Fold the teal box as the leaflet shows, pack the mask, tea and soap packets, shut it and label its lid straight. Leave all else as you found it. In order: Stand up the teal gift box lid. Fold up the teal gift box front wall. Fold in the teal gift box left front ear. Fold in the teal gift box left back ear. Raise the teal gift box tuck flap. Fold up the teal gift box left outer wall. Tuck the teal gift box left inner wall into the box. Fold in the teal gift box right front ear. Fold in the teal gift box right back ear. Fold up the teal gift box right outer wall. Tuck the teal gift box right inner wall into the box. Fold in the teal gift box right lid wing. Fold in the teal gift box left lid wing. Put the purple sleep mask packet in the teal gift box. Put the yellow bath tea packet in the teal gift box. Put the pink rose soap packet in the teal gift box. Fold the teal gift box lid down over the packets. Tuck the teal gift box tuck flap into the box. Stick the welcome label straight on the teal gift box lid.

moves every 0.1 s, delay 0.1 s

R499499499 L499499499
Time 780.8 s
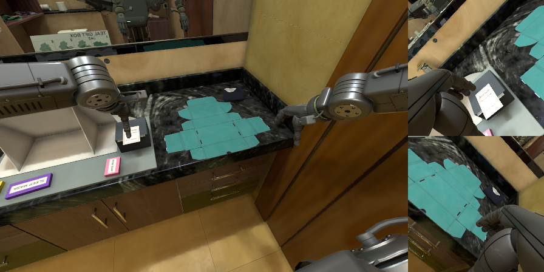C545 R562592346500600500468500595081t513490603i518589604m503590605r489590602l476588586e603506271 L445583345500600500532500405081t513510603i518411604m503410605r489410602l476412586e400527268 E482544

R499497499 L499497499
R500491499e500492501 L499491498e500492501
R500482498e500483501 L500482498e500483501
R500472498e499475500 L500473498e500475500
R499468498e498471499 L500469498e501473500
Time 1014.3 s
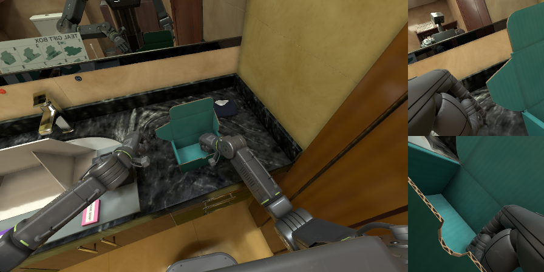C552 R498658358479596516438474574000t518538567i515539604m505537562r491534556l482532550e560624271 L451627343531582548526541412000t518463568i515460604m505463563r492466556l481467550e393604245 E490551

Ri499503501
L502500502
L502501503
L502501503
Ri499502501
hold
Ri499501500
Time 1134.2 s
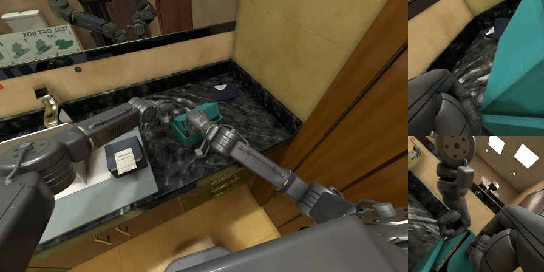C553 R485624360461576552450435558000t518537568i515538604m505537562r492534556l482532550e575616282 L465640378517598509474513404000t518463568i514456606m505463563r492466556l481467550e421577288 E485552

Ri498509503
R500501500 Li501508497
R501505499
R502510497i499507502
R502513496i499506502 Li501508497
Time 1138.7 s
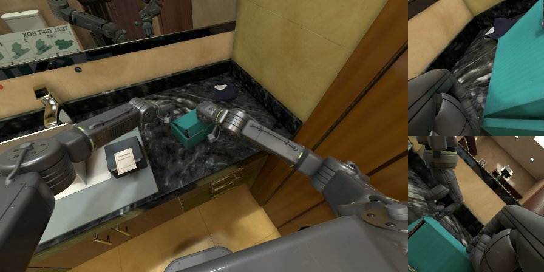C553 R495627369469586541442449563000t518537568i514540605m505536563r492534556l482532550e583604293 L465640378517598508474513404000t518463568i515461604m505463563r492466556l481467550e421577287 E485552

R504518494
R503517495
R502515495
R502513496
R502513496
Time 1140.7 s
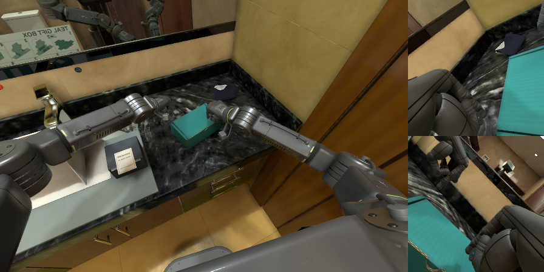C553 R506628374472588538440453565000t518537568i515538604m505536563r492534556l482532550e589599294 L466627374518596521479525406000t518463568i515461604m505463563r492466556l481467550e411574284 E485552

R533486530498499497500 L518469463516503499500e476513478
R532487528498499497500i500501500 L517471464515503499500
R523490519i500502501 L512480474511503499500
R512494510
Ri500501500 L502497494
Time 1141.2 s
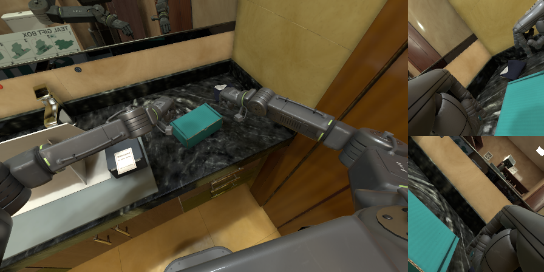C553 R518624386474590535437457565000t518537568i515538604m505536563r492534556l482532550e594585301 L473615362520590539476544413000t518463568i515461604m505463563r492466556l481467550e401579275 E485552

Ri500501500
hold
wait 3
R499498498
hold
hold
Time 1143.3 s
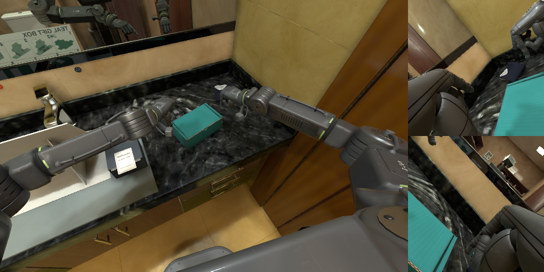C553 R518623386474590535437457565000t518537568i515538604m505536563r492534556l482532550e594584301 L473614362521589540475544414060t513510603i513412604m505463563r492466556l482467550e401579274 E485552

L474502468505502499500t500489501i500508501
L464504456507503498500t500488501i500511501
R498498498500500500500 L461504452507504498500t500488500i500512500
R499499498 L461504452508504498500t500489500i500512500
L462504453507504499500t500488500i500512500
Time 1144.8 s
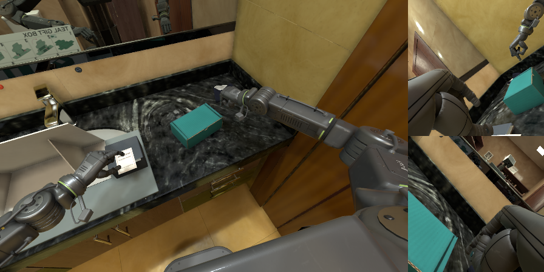C553 R518624386474590535437457565000t518537568i515538604m505536563r492534556l482532550e595584302 L434618314533573559468568434017t513482604i513440605m505463562r492466556l482467550e380585208 E485552

R500499499 L475516471505501500500l501500500e531526458
L482522481504501500500e529528473
L490528491
L498533500
L502532504
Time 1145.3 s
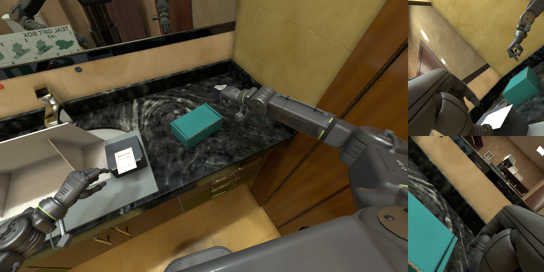C553 R518623386474590535437457565000t518537568i515538604m505536563r492534556l482532550e594584302 L425625304535569563466572439018t512482604i513439605m505463562r492466556l482467550e391596192 E485552

L503522503
L502511501
L501503499500500500500
hold
hold
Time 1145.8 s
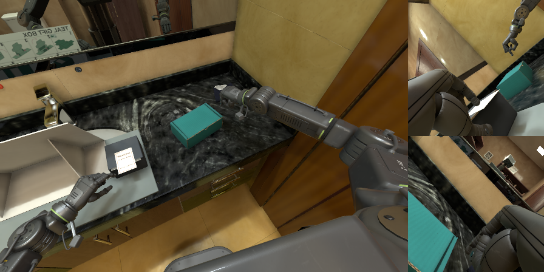C553 R518623386474590535437457565000t518537568i515538604m505536563r492534556l482532550e594584302 L425634305535569563466572439018t512482604i513439605m505463562r492466556l482467550e396602193 E485552

hold
hold
hold
L500499500
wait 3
L501500500
L504500505
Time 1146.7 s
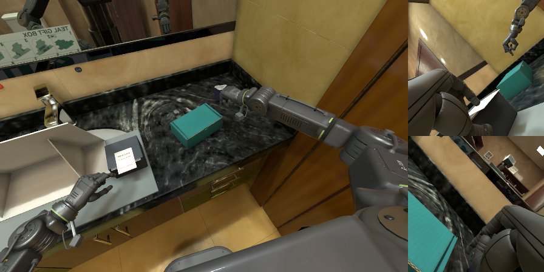C553 R518623386474590535437457565000t518537568i515538604m505536563r492534556l482532550e594584302 L425634305535569563466572439018t512482604i513439605m505463562r492466556l482467550e396602194 E485552

L506500510
L508500514
L509500515
L509500514
L508500513
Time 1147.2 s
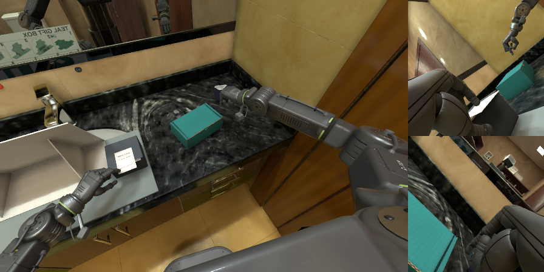C553 R518623386474590535437457565000t518537568i515538604m505536563r492534556l482532550e594584302 L428634311535569563466572439018t512482604i513439605m505463562r492466556l482467550e395603198 E485552

L507499512
L507499510
L505499506
hold
hold
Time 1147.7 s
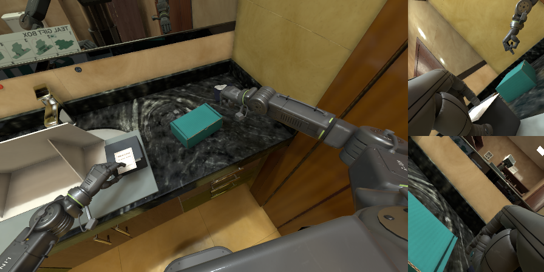C553 R518623386474590535437457565000t518537568i515538604m505536563r492534556l482532550e594584302 L431634315535569563466572439018t512482604i513439605m505463562r492466556l482467550e394604203 E485552

hold
Lt500497500i499502500
Lt500495500i499504500
Li500504500
Lt500495500i500505500
Lt500496500i500505500
Lt500496500
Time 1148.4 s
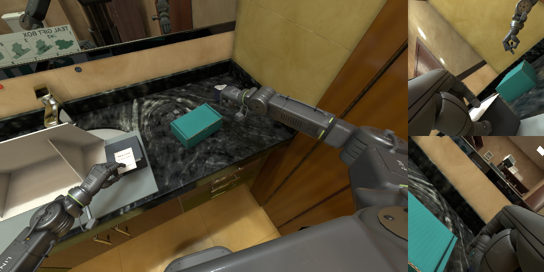C553 R518623386474590535437457565000t518537568i515538604m505536563r492534556l482532550e594584302 L431634315535569563466572439011t512477604i513443605m505463562r492466556l482467550e394604203 E485552

Lt500496500i500505500
Lt500496500i501505500
Lt500496500i501505500
Lt500496500i501505500
Lt500496500i500505500
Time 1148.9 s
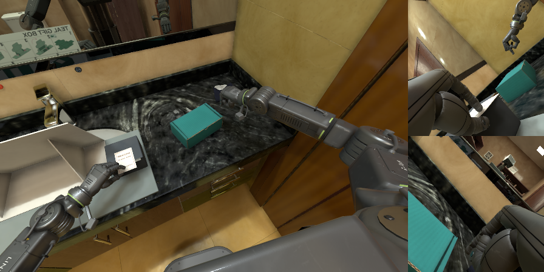C553 R518623386474590535437457565000t518537568i515538604m505536563r492534556l482532550e594584302 L431634315535569563466572439002t513471605i513450605m505463562r492466556l482467550e394604203 E485552

Lt500495500i499500500
Lt500495500
Lt500497500i501503499
Lt500497498i501508498m500500499r500500499l500500499
Lm500500497r500500498l500500498
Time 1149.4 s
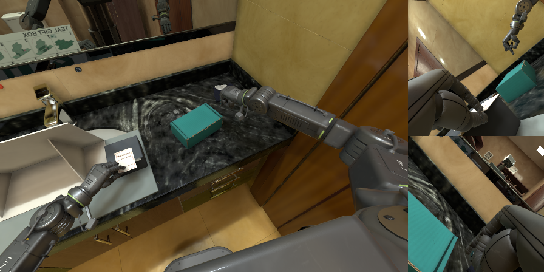C553 R518623386474590535437457565000t518537568i515538604m505536563r492534556l482532550e594584302 L431634315535569563466572439000t513465605i513451606m505463562r492466556l482467550e394604204 E485552

Li501508498r500500497
Lt500498499m500500497l500500498
Lm500500498r500500498
Li501506498m500500498r500499498l500499498
Lt501497499i501507498
Lt501496499m500500499
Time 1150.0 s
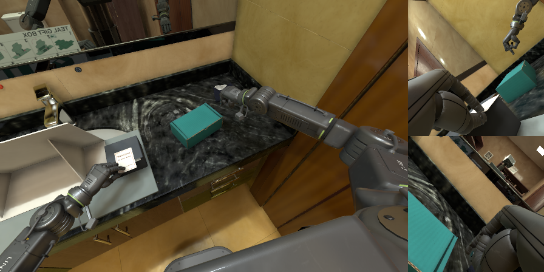C553 R518623386474590535437457565000t518537568i515538604m505536563r492534556l482532550e594584302 L431634315535569563466572439000t512465603i513453606m505463558r492466552l482467547e394604204 E485552

Li501508498m500500498r500499499l500500499
L500498499
L500493499r500500499
L500487499
L499481499
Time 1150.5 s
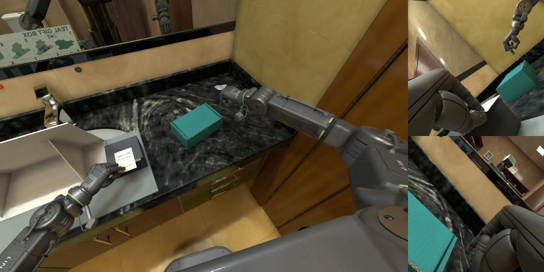C553 R518623386474590535437457565000t518537568i515538604m505536563r492534556l482532550e594584302 L431633315535569563466572439000t513465604i514454606m505463556r492465550l482466546e394604204 E485552

L499475498l500499499
L500470498i501505498
L501467498m500500501l501500500
L501465499
L500465500r500500501
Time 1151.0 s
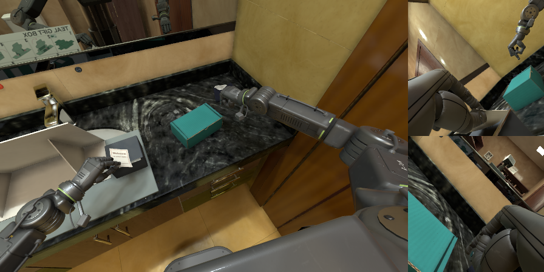C553 R518623386474590535437457565000t518537568i515538604m505536563r492534556l482532550e594584302 L431623315535569563466572439000t513465604i514456606m505463556r492465550l482466545e387596205 E485552

L500464500
L500471499
L501482498
hold
hold
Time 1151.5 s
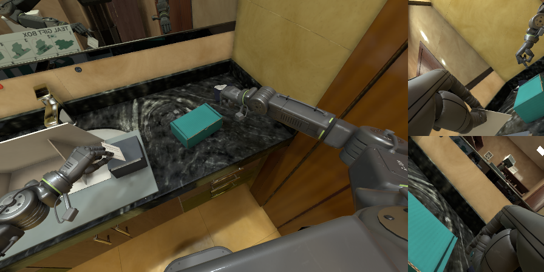C553 R518623386474590535437457565000t518537568i515538604m505536563r492534556l482532550e594584302 L431610315535570563466572439000t513465604i514455606m505463557r492465551l482466545e380584206 E485552

L500499499
hold
L502500501
L513500510501499500500
L525501521501498499500
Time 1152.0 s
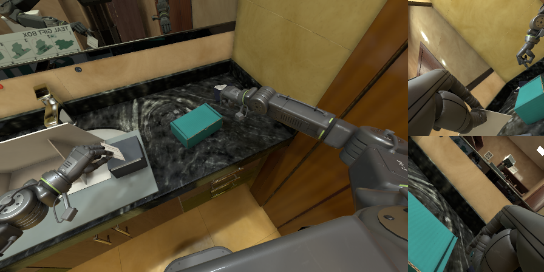C553 R518623386474590535437457565000t518537568i515538604m505536563r492534556l482532550e594584302 L431610315535569563466572439000t513465604i514455606m505463557r492465551l482466545e380584207 E485552

L534501529502497499500
L538501532502497499500
L539501533502497500500e506509553
L539501532501497500500t502497500l500500501
L539501532502497500500t502496499
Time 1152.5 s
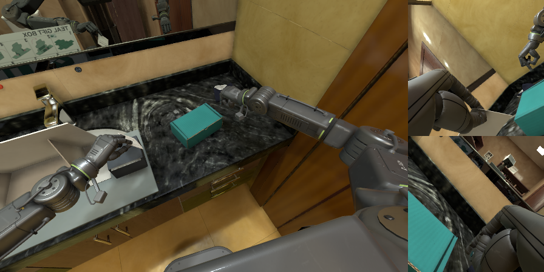C553 R518623386474590535437457565000t518537568i515538604m505536563r492534556l482532550e594584302 L444611327534567566470574440000t513465604i514455606m505463557r492465551l482466545e380588223 E485552

L539502532502496500500i501506498r500500499
L539502533502496499500t502495498m500500499l500500499
L539502533
L539501532501497499500
L539501532502497500500e533514541
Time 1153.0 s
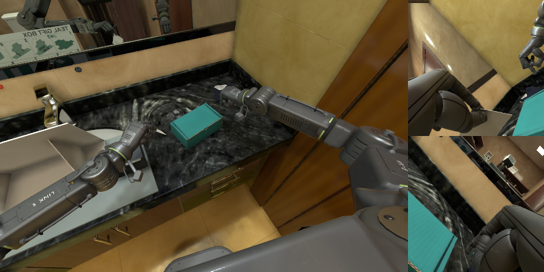C553 R518623386474590535437457565000t518537568i515538604m505536563r492534556l482532550e594584302 L460612342531565569473576440000t513465604i514456606m505463556r492465550l482466545e389595243 E485552

L539501532502496499500e536514539
L538501532502496499500
L538501533502496499500
L538501533502496499500
L538501533502497499500
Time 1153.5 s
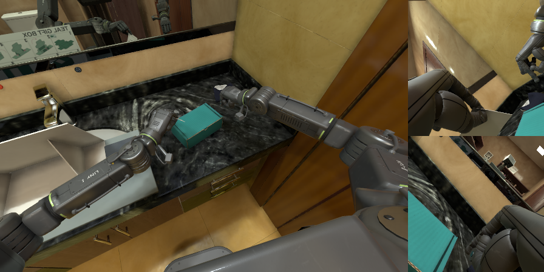C553 R518623386474590535437457565000t518537568i515538604m505536563r492534556l482532550e594584301 L476613356528563572477577441000t513465604i514456605m505463556r492465550l482466545e404601259 E485552

L538501532502497499500e547506528
L538502532502497499500e549504527
L537503531502496499500
L532506527
L526509522501497500500
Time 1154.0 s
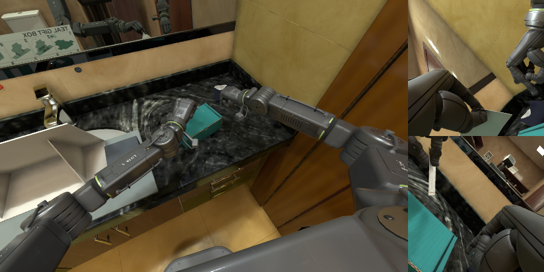C553 R518623386474590535437457565000t518537568i515538604m505536563r492534556l482532550e594584301 L492614371525561575481579442000t513465604i514456605m505463556r492465550l482466545e423605271 E485552

L517515514
L509520507
L503522501
L500521497499500500500t501497499i500504498
L498519493497500500500m500500501e502504496
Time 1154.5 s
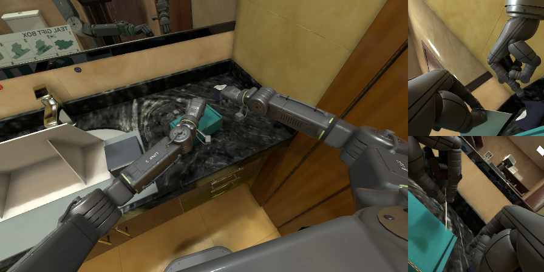C553 R518623386474590535437457565000t518537568i515538604m505536563r492534556l482532550e594584301 L500620377523560576482580442000t513465604i514456605m505463556r492465550l482466545e437607272 E485552

L497516491496500501500l500500501
L496514491496500501500i501504499r499500501
L497512491496500501500
L497512492497500501500
L498512493497500501500
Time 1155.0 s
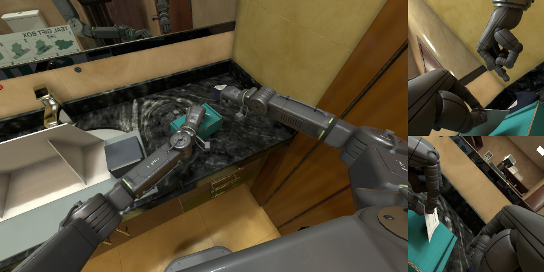C553 R518623386474590535437457565000t518537568i515538604m505536563r492534556l482532550e594584301 L499627375523564573481577439000t513465604i514455605m505463557r491466551l482466546e437609271 E485552

L498512494497500501500
L498511494497500501500
L497511494497500501500
L498511495497500501500
L498508496
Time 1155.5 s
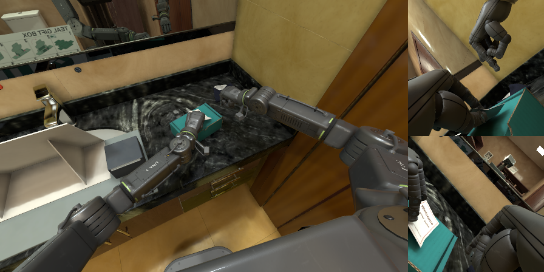C553 R518623386474590535437457565000t518537568i515538604m505536563r492534556l482532550e594584301 L498633372522568570480574435000t513465604i514455605m505463557r491466551l482466546e436610269 E485552

hold
hold
hold
hold
hold
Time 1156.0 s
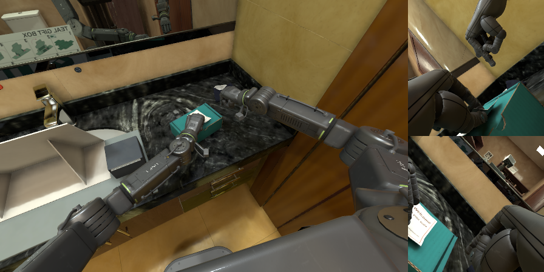C553 R518623386474590535437457565000t518537568i515538604m505536563r492534556l482532550e594584301 L498635372521569569479572434000t513465604i514455605m505463557r491466551l482466546e436610269 E485552

hold
hold
L499498498
hold
hold
hold
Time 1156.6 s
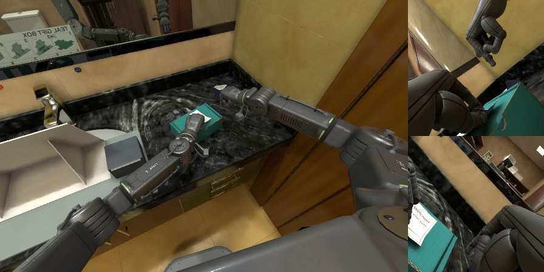C553 R518623386474590535437457565000t518537568i515538604m505536563r492534556l482532550e594584301 L498635371521569569479572434000t513465604i514455605m505463557r491466551l482466546e435610269 E485552

L499499499500502500500
L499499499500505500500
L498499499500507500500
L498499499500507500500
L498499499500507500500
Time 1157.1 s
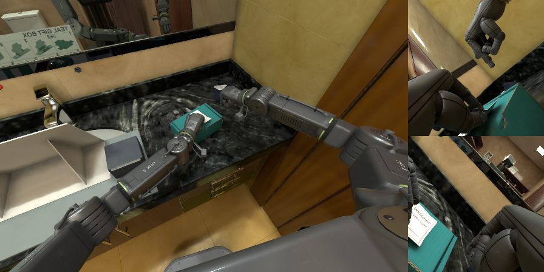C553 R518623386474590535437457565000t518537568i515538604m505536563r492534556l482532550e594584301 L498635371525569568476572435000t513465604i514455605m505463557r491466551l482466546e434610269 E485552

L499499499500507500500
hold
L499499499500503500500
hold
hold
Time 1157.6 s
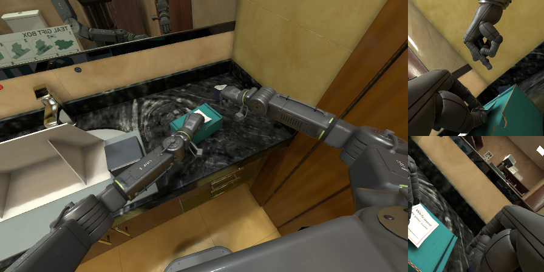C553 R518623386474590535437457565000t518537568i515538604m505536563r492534556l482532550e594584301 L498635371530569566471572437000t513465604i514455605m505463557r491466551l482466546e432609270 E485552

hold
R485502499500494501500
R471505499499488502500
R460507501499484503500
R457507502499483503500i499501501
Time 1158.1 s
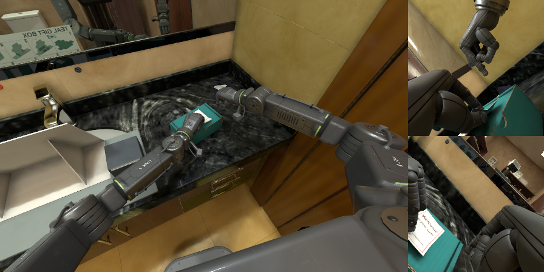C553 R512625386470590532433456560000t518537568i515538604m505536563r492534556l482532550e592583304 L498635372530569565471572437000t513465604i514455605m505463557r491466551l482466546e432608270 E485552

R458507501500483503500
R461509500500483503500
R470514498500487503500i500502501
R480520498500492502500
R490521498500496501500
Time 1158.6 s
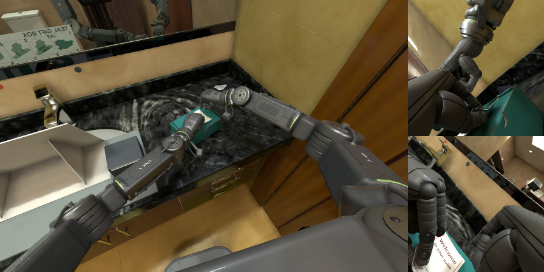C553 R497630387460589523423454544000t518537568i515540605m505536563r492534556l482532550e578588310 L498635371530569565471572437000t513465604i514455605m505463557r491466551l482466546e432608270 E485552

R496520498
R498516498
R499512498
R499507498
hold
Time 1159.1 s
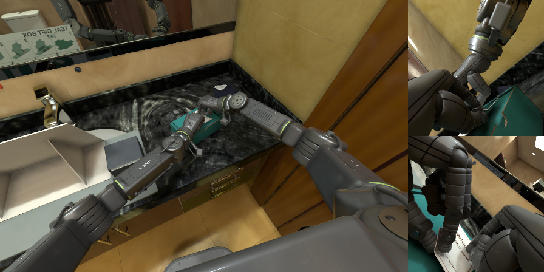C553 R495637387459588522422453542000t518537568i515541605m505536563r492534556l482532550e572593308 L498635371530569565471572437000t513465604i514455605m505463557r491466551l482466546e432608270 E485552

R500502499
hold
Ri500499500
hold
Ri500498499 Lt500498499i500502499
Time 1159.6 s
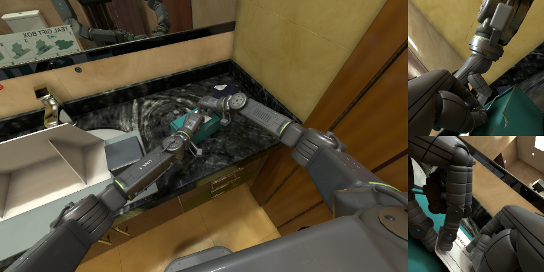C553 R495637387458588522422453542000t518537568i515541605m505536563r492534556l482532550e571594309 L498635372530569565471572437000t513465604i514455605m505463557r491466551l482466546e432609270 E485552

L500499500t500501500i500501500
L500498500i500499500
Lt500502500i500498500
Ri500496499 L500497500t500502500i500497500
Lt500503500i499496500
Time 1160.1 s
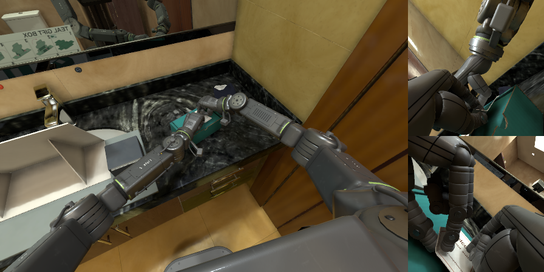C553 R495637387458588522422453542000t518537568i514541605m505536563r492534556l482532550e571594309 L498635372530569565471572437000t513467604i514454605m505463557r491466551l482466546e433608271 E485552

Ri500497499 L500498501t500507500i499494500m500500502r500500502l500500501
L500498501t500508500l500501502
Lt500508500m500499503r500500503l501501502
Ri500499500 Lm500500502l501501502
Lt499504501m500500502
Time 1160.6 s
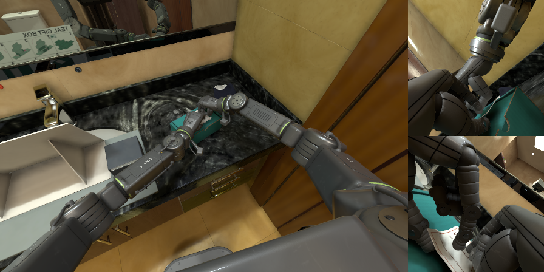C553 R495637387458588522422453542000t518537568i514540604m505536563r492534556l482532550e571594309 L498634372530569565471572437007t513475604i513448605m505463559r491466553l482467548e433608271 E485552

Lr500500501l500500501
Lm500500502r500500501l500500501
Ri500498499 L499499499t500500501
L498499498t500499500
L496499494
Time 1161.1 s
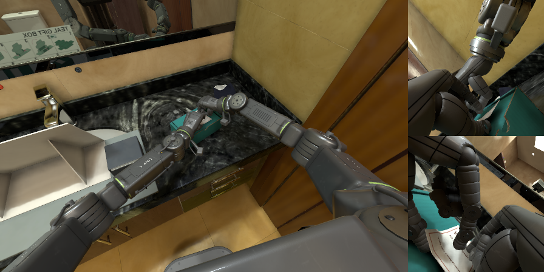C553 R495637387458588522422453542000t518537568i514541605m505536563r492534556l482532550e571594309 L498634372530569565471572437009t513477605i513448605m505463562r491466555l482467550e433608271 E485552

Ri500499500 L494499489t500498500
L493499485t500498500
L493499482t500498500e482500493
Ri500497499 L491497480
L489494477r500501501
